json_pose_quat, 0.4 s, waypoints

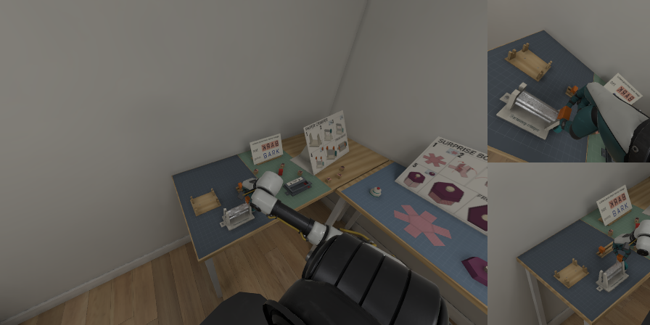R 414 -399 110, 3 0 -100, 98 -21 3, 12, tips 16 29 123, 16 67 124, 6 45 63, -10 43 56, -22 42 51. Base. Head -41 39. Camera 57 -61 731, 58 -50 -64, -65 -76 0
{"arm": {"position": [0.414, -0.399, 0.110], "rotation": [0.008, 0.779, 0.627, 0.013], "gripper": 0.012, "thumb": [0.016, 0.029, 0.123], "index": [0.016, 0.067, 0.124], "middle": [0.006, 0.045, 0.063], "ring": [-0.010, 0.043, 0.056], "little": [-0.022, 0.042, 0.051]}, "base": [0.000, 0.000, 0.000], "head": [-0.712, 0.687]}

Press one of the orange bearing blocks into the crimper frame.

{"arm": {"position": [0.413, -0.399, 0.100], "gripper": 0.000, "thumb": [0.022, 0.069, 0.103], "index": [0.022, 0.027, 0.104], "ring": [-0.011, 0.042, 0.056]}, "head": [-0.709, 0.687]}
